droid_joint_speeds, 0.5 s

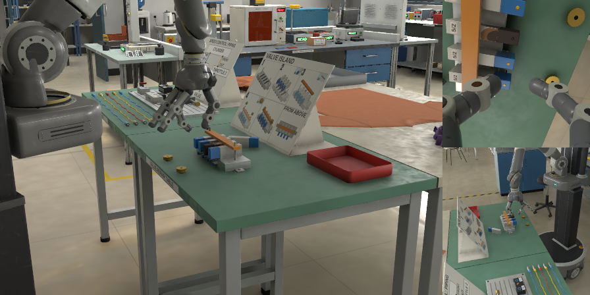R joints 19 41 39 108 -49 51 -142, 574 109 911, 0 1 -100, -98 21 0, 33, tips 0 -30 175, 30 123 158, 0 26 177, -30 123 158. Torso joints 788. Camera -409 -1048 1289, 65 70 -29, 73 -69 -1

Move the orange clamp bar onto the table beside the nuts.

[0.04, 0.17, -0.10, -0.32, 0.00, 0.15, -0.10, 0.77, 0.000, -0.006, 0.003, 0.000, 0.006, -0.007, 0.000, 0.014, 0.003, 0.000, 0.006, -0.007, 0.000]
